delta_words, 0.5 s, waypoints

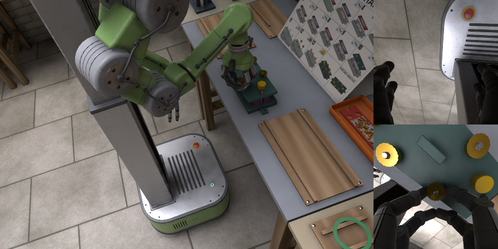R 69 722 714, 0 100 0, 85 0 -52, 21, tips 18 -18 146, 18 19 146, -18 5 141, -18 -6 141. L -251 1076 952, -27 96 5, 28 12 -95, 126, tips 18 74 147, 18 -74 147, -18 -74 147, -18 74 147. Base. Camera 1601, -12 78 61, 99 15 0

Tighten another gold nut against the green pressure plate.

R left 7 up 1 away 10 cw 38 tipright 1 close 17t500524490i500467485m500483492r500517492 L right 0 B501500500
